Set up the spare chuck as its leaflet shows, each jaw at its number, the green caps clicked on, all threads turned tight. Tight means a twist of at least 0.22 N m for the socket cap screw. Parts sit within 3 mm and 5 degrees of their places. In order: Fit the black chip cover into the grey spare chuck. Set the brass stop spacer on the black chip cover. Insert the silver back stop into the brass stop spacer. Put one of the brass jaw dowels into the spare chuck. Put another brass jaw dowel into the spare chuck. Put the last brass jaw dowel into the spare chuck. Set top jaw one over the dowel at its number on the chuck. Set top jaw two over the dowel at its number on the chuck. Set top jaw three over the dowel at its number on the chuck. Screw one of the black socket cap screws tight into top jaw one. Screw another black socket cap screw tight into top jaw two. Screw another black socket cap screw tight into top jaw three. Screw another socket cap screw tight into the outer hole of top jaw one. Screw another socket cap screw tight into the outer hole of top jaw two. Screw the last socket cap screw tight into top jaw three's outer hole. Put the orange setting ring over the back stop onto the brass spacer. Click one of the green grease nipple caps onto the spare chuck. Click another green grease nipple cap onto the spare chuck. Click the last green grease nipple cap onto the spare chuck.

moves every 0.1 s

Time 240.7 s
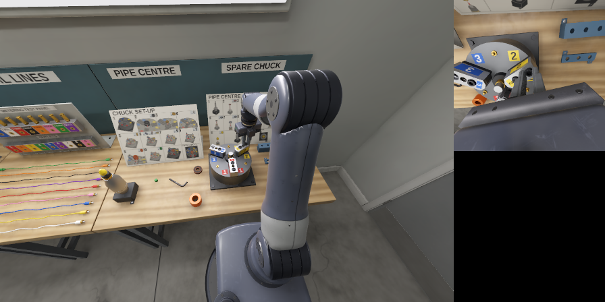C550 R520642378500600499597500523015e528539307 E495550

R501500501501557500500
R501500501500556500500
R501500501500556499500
R501500501500557499500
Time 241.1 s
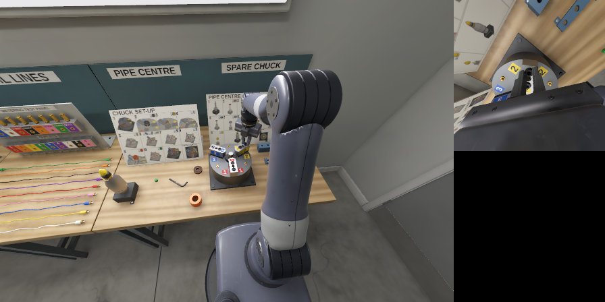C550 R520642378500600499582500443015e528539307 E495550

R501500501501558499500
R500500500501557500500
R500500500501557500500
R500500500500557500500
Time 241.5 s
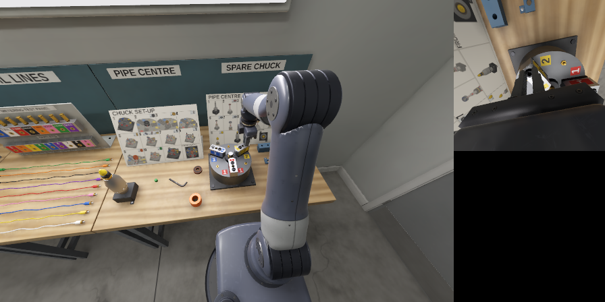C550 R521642378500600500511500401014e528539307 E495550

R500500500500557500500
R500500501501557500500
R500500501501556500500
R500500501500556499500
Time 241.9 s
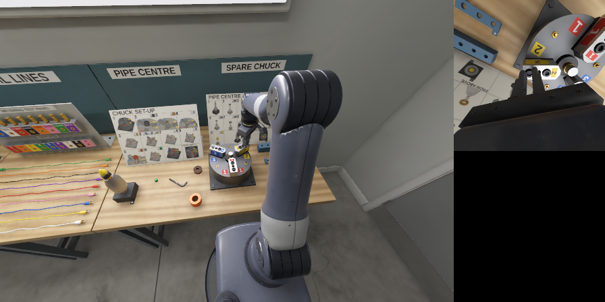C550 R521642378500600500433499426014e528539307 E495550

R500500501500553499500
R500499501501532500500
R500499501501512500500
R501499501501502500500
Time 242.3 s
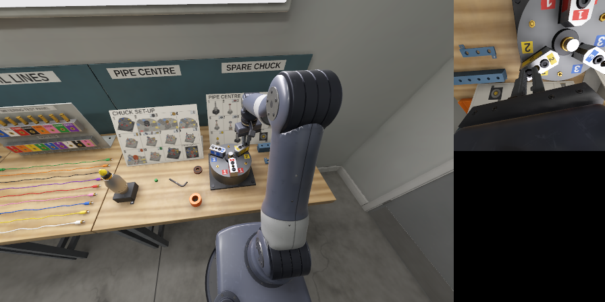C550 R520642378500600499405500468014e528539307 E495550

hold
R501499501501500500510
hold
hold
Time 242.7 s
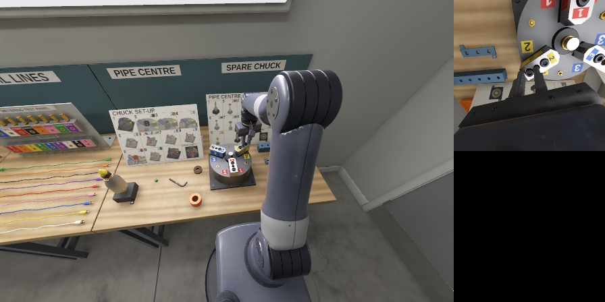C550 R521642378500600500405500468020e528539307 E495550

R500500500
R500500499500495500500
R500499499500475500500
R501499499500454500500
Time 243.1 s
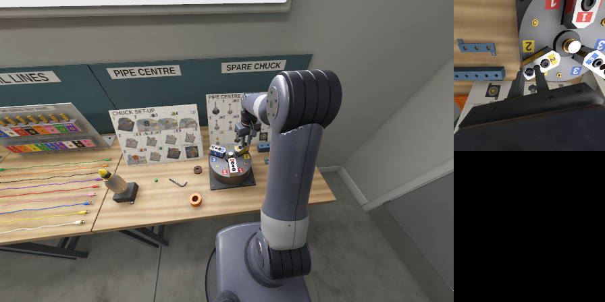C550 R520642378500600500411500454024e528539307 E495550

R501499499500444501500
R501499499500442501500
R500499499500441500500
R500499499500441500500
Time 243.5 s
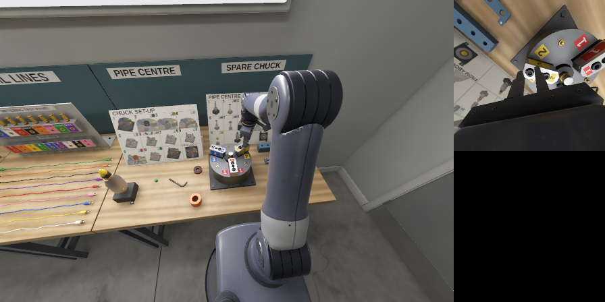C550 R521642378500600500476500403024e528539306 E495550

R500500499500441501500
R501500500500442501500
R501500499500443500500
R501499499500442500500
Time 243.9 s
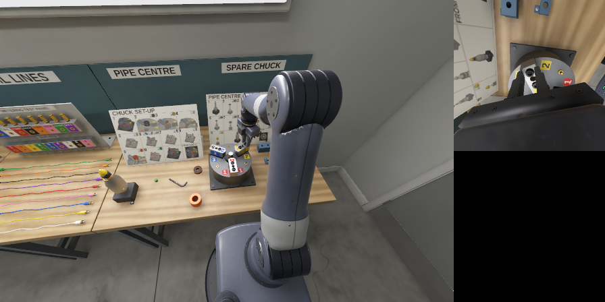C550 R521642378500600500560500420024e528539307 E495550

R501499499500442501500
R501499499500442501500
R500500499500442500500
R500500499500443500500
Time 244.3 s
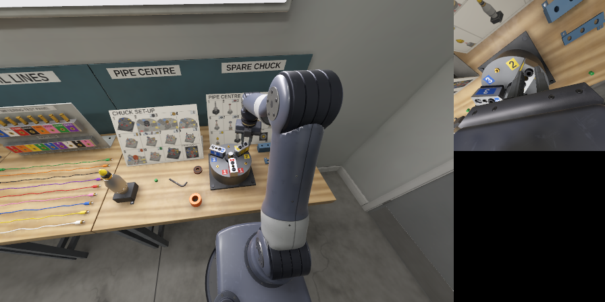C550 R521642378500600500599500483024e528539306 E495550

R501499500500442500500
R501499499500442501500
R500499499500441501500
R500500499500442500500
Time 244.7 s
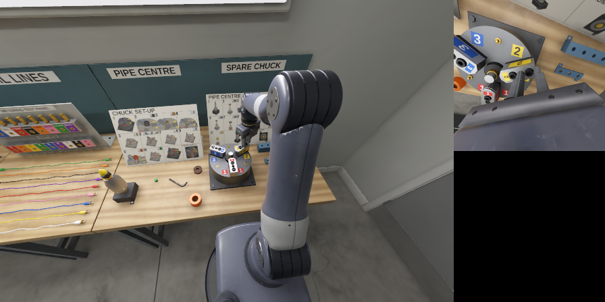C550 R521642378500600500569500572024e528539306 E495550

R501500499501442500500
R501500499500441501500
R501499499500441500500
R500499500500442500500
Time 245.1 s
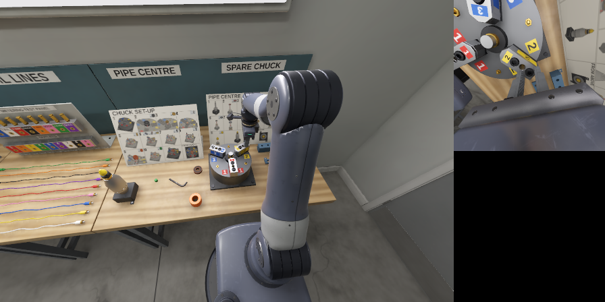C550 R521642378500600500489500599024e528539306 E495550

R500499499500442501500
R501500499500446501476
R501500499501466500500
hold
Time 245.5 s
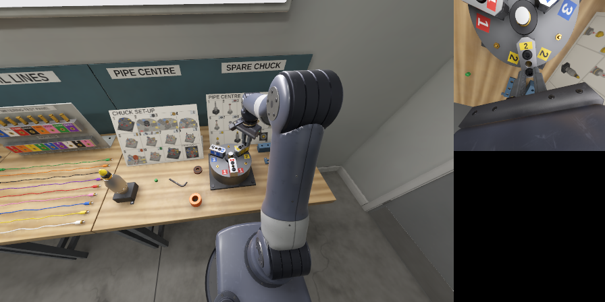C550 R521642378500600500426500567015e528538306 E495550

R501499499500498500500
R501499499499504500500
R501499499500525500500
R501499499500546500500
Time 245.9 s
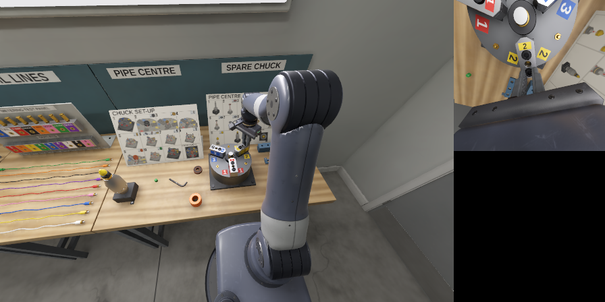C550 R521642378500600500435500576014e528539306 E495550

R501499499500557500500
R501499499500558499500
R501499499500558499500
R501499499500557500500
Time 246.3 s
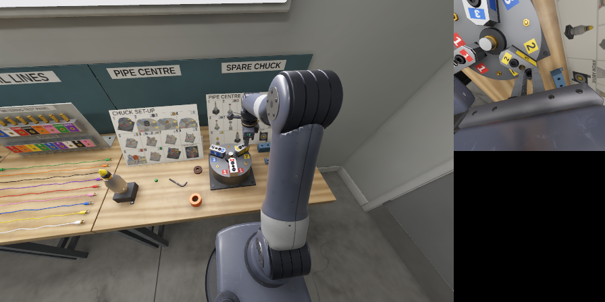C550 R521642378500600500515500599014e528538306 E495550

R501499499500558500500
R501499499500558500500
R501499500500559500500
R501499500500558500500
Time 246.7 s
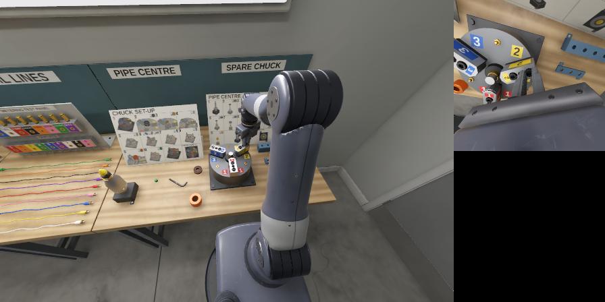C550 R521642378500600500585500552014e528538306 E495550

R501499500500559500500
R501499500500557499500
R501499500500557499500
R501499500500559500500
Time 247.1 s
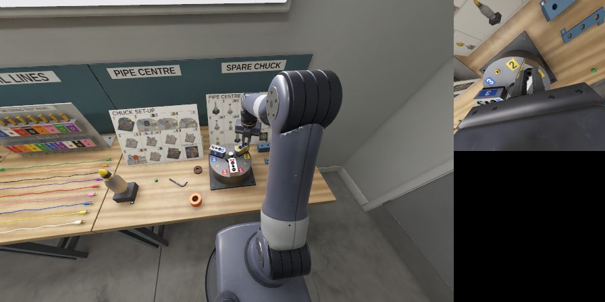C550 R520643378500600500595500468014e528539306 E495550

R502499500500558500500
R502499500500558499500
R502499500500557499500
R502499500500558499500
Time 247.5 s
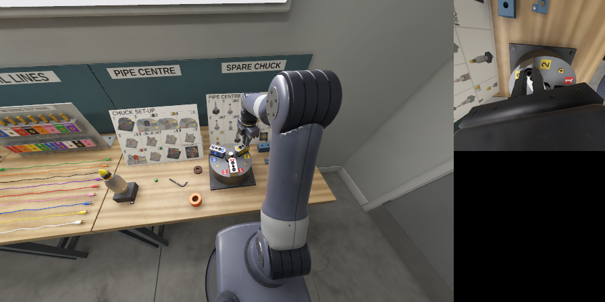C550 R520643378500600499537500407014e528539307 E495550

R502499499500559499500
R502499499500559499500
R502499499500559499500
R502499499500558499500
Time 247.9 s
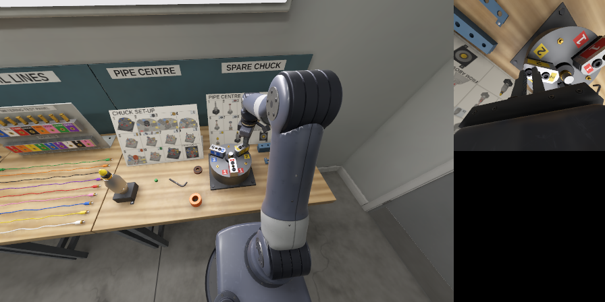C550 R520643378499600500452499412014e528539306 E495550

R502499499500558499500
R502499499500554499500
R502499499500533499500
R502499499500512499500
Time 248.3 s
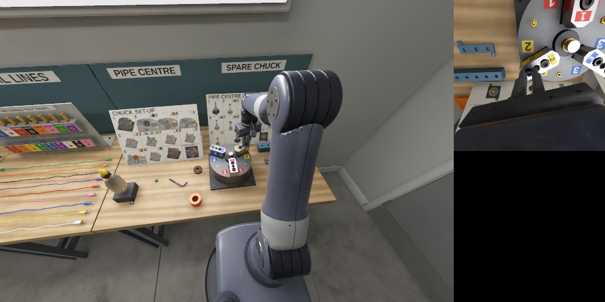C550 R520643378500600500406500466014e528539306 E495550

hold
hold
R502499499500500500510
hold
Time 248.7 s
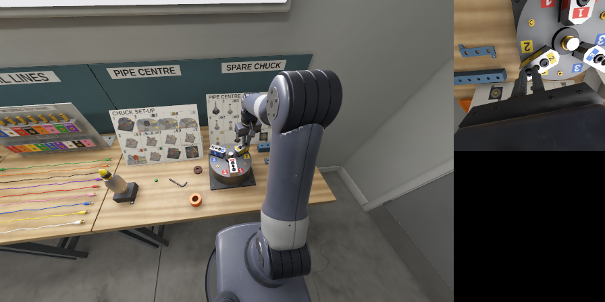C550 R521643378500600500405500468016e528539307 E495550

hold
hold
R500500499500495500500
R500499499500475500500
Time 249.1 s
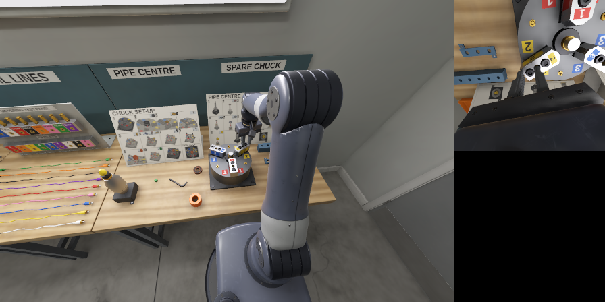C550 R521643378500600500406500466024e528539306 E495550

R500499499500454500500
R500499499500444500500
R500499499500441500500
R501499499500441501500
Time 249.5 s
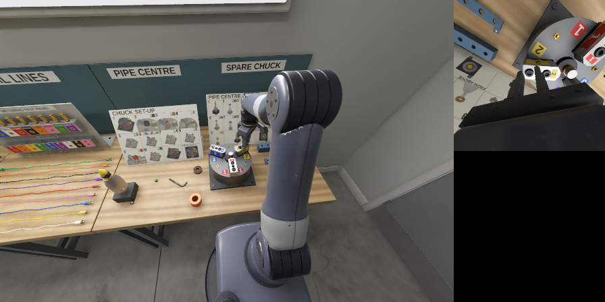C550 R521642378500600500456500410024e528539306 E495550

R501499499500442501500
R501499500500443501500
R500499500500442500500
R500500499500442500500
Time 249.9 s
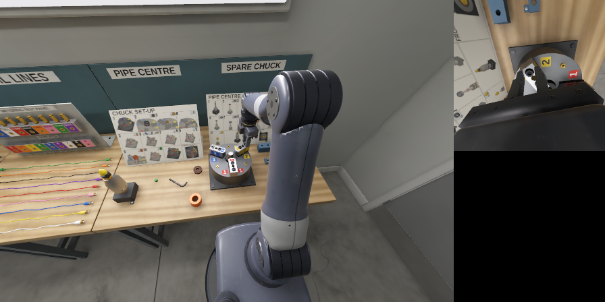C550 R521642378500600500531500405024e528539306 E495550

R500500499500442501500
R501499499500441501500
R501499500500443500500
R501499500500443500500
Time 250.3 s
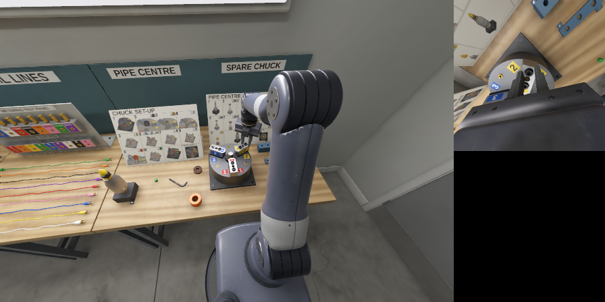C550 R521642378500600500596500473024e528539306 E495550

R500500499500442501500
R500500499500442501500
R501499499500442500500
R501499499500442500500
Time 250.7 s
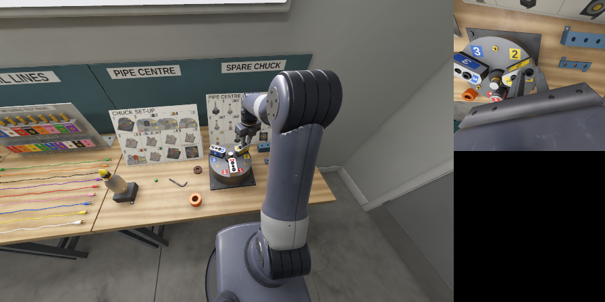C550 R521642378500600500583500556024e528539306 E495550

R500499499500442500500
R500500500500441501500
R500500500500442501500
R501500499501442500500
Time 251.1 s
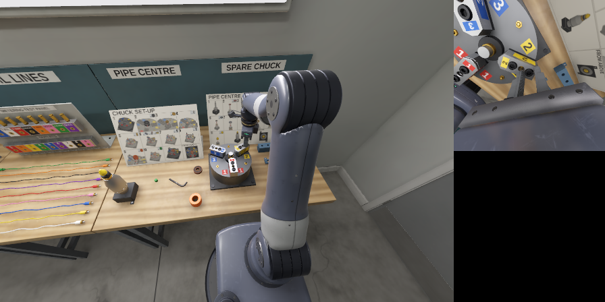C550 R520642378500600500510500600024e528539307 E495550

R501500499501442500500
R501500499500443500500
R500499500500447500476
R500499500500466501500
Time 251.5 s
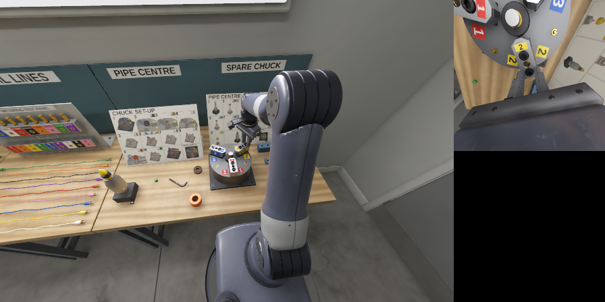C550 R521642378500600500432500573023e528539306 E495550

R501499499500488500500
R501500500500498500500
R501500500500504500500
R501500500500523500500
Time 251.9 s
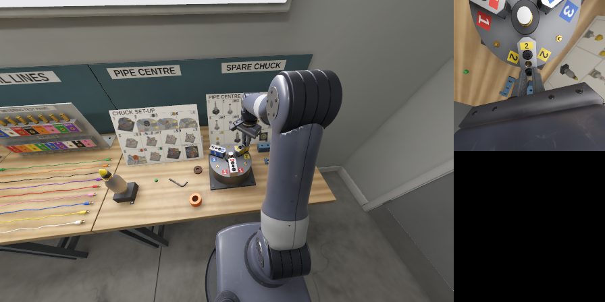C550 R521642378500600500426500567014e528539307 E495550

R501500500500544500500
R501500500500553500500
R500500500500555499500
R500500500500555499500
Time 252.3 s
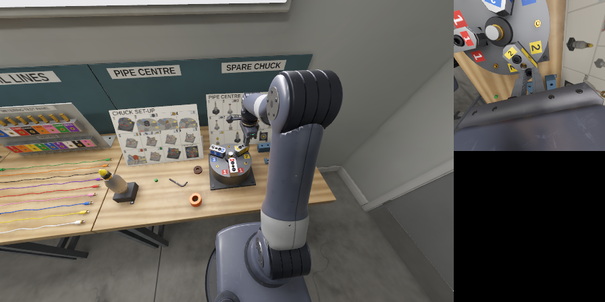C550 R521642378500600500489500599014e528539307 E495550

R500500500500555500500
R500500500501557500500
R501500500501556500500
R501500500500556500500
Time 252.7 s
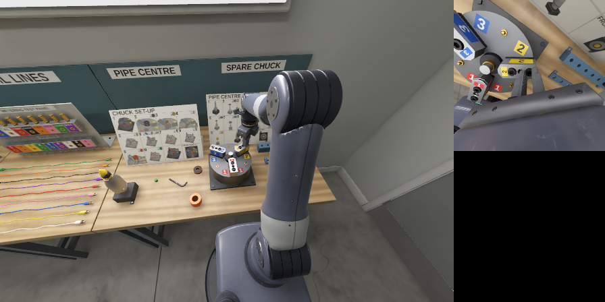C550 R521642378500600500566500575014e528539306 E495550

R501500500500555500500
R501500501500555500500
R501500501500555499500
R501500501500556499500
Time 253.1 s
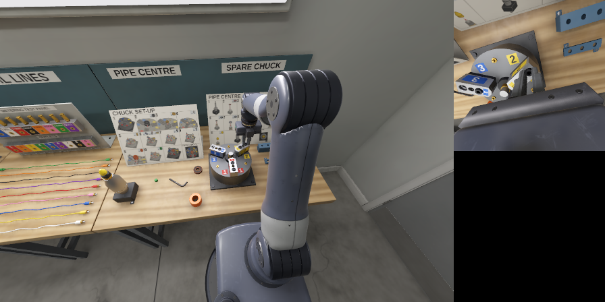C550 R521642378500600499599500514014e528539307 E495550

R501500501501556499500
R501500501501556500500
R501500501501555500500
R501500501500554499500
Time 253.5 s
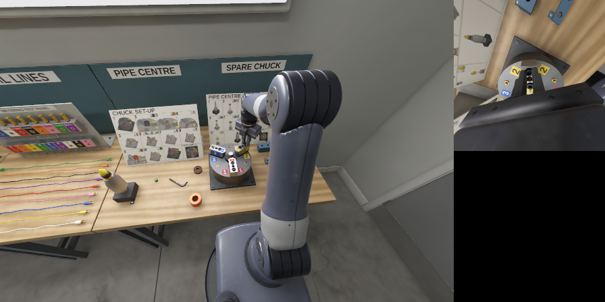C550 R520643378500600500570500429014e528539307 E495550

R501500500500555499500
R502499500501555499500
R502499500501555500500
R502499500500556500500
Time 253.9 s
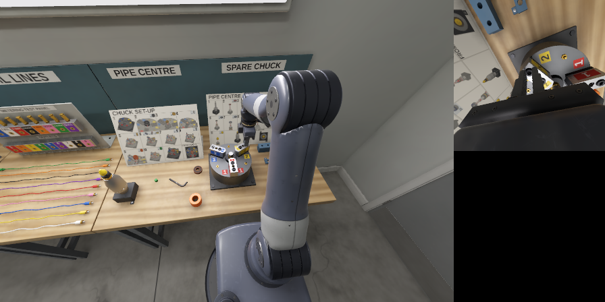C550 R520643378500600500495500400014e528539307 E495550

R502499500500551499500
R502499500500532499500
hold
hold
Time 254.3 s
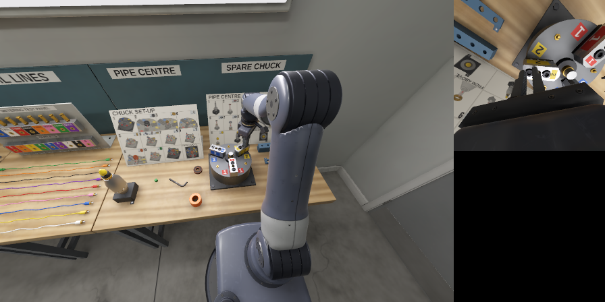C550 R521643378500600500449500414014e528539307 E495550

hold
R501499500500521500500
R501499500500541500500
R501499500501549499500
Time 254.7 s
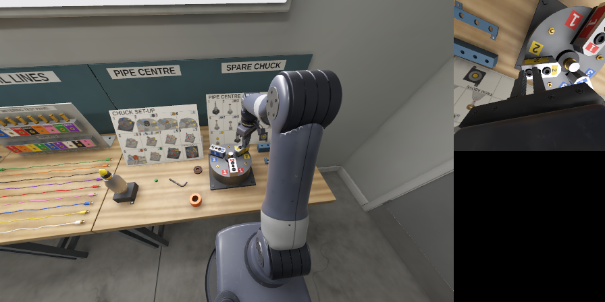C550 R520643378500600499433499426015e528539307 E495550

R501500500501546499500
R501500500500528500500
R501500500500511500500
hold
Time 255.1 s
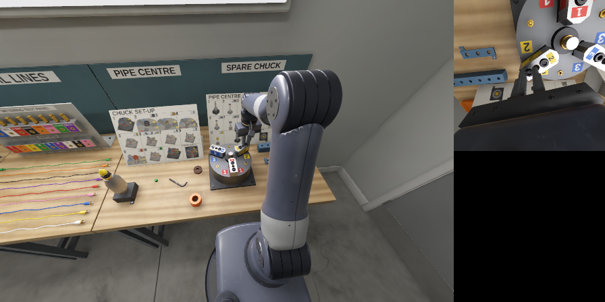C550 R520643378500600500404500471015e528539307 E495550

hold
R501499500500499500510
hold
R501500499
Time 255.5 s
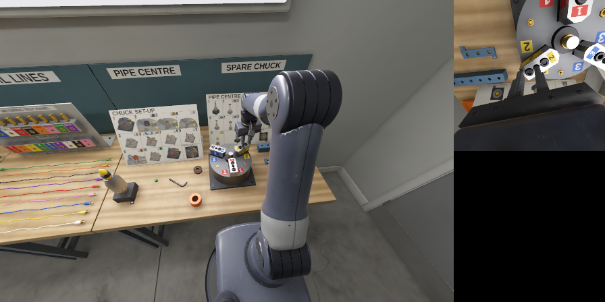C550 R521642378500600500404500470025e528539307 E495550

hold
R501498499
R503492500500497500500
R509487503500492500504
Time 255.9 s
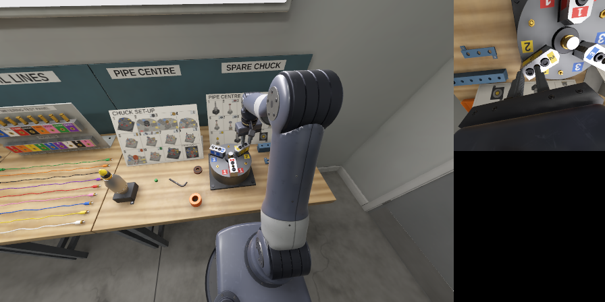C550 R521641378500600500405500469025e528538306 E495550

R524489508500483500500
R538495513500473501500
R551502517500465501500
R557507519500460500500
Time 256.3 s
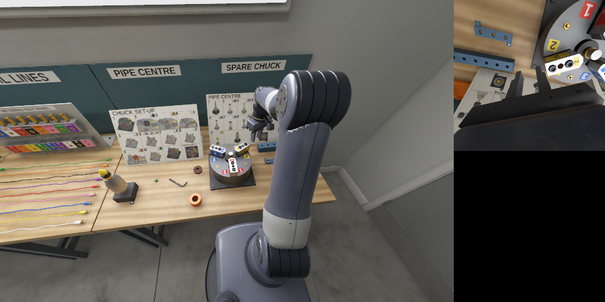C550 R536639384499600500423499436029e534540309 E495550

R559511520501458500500
R559514520501457500500
R558516518500458500500
R557518518500459500500
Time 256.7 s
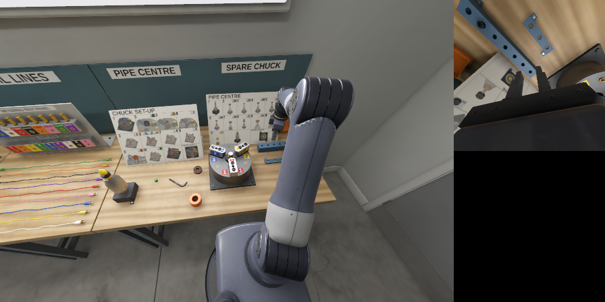C550 R562645392499600499476499403029e545548319 E495550

R556520518501459500500
R556524517501457500500
R550527515501459500500
R543529513501463499500
